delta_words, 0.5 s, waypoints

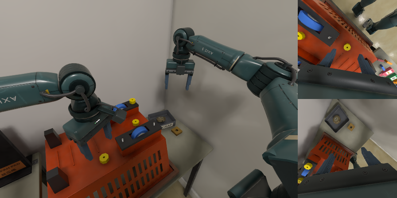R 128 296 529, 0 100 -1, 100 0 -9, 83. L -146 331 242, 0 100 0, -46 0 -89, 69. Base. Camera 663, 0 57 82, 100 0 0

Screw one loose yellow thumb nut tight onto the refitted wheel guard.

R right 0 L down 68 away 1 tipaway 0 close 27 B500500500
